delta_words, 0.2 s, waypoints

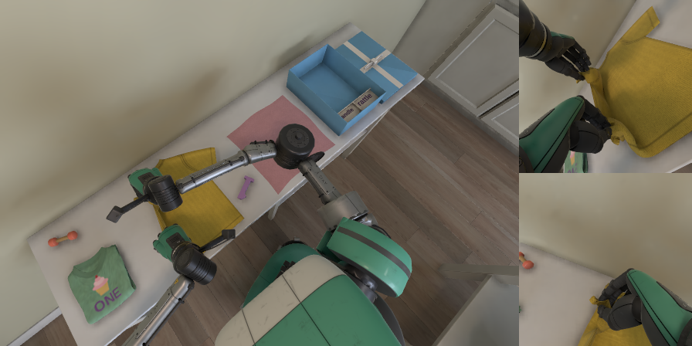R -335 665 169, -31 93 -19, -61 -4 79, 2, tips 15 41 123, 20 58 126, 4 58 125, -12 53 122, -28 55 109. L -229 703 32, -25 95 -20, 64 0 -77, 0, tips 17 -49 121, 18 -60 127, 4 -52 124, -12 -49 122, -28 -51 109. Base. Camera 759, 1 94 34, 100 -1 0

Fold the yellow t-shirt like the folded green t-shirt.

R right 20 down 10 away 20 tipnear 6 cw 1 tipleft 7 close 2t501512496i500491497m500496498r500501500l500500500 L right 10 down 4 away 8 tipnear 3 tipleft 4t503478488i502524491m500505497r500500500l500500500 B500500500
